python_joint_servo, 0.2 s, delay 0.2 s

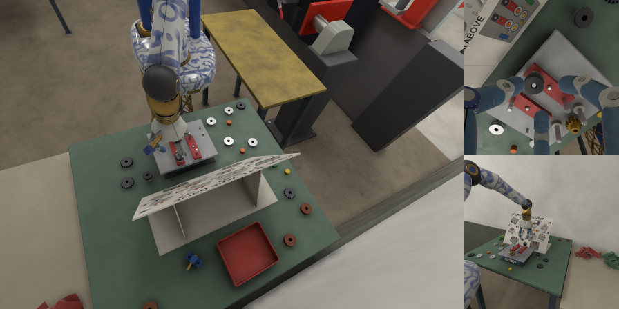R joints -4 34 -28 92 18 57 138, 538 -137 140, 0 -1 -100, -98 -21 0, 42, tips 0 -29 147, 25 14 147, -25 15 147. Torso joints 575. Base. Camera 914 -191 725, -42 31 -85, 42 90 12
arm.servo_j([-0.073, 0.600, -0.490, 1.614, 0.315, 1.002, 2.412])
arm.gripper.move(0.042)
arm.move_thumb(0.000, -0.029, 0.147)
arm.move_index(0.025, 0.014, 0.147)
arm.move_middle(-0.025, 0.015, 0.147)
torso.move(0.575)
base.move(0.000, 0.000, 0.000)

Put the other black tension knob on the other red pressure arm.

arm.servo_j([0.078, 0.614, -0.353, 1.583, 0.241, 0.982, 1.832])
arm.gripper.move(0.043)
arm.move_index(0.026, 0.014, 0.147)
arm.move_middle(-0.026, 0.015, 0.147)
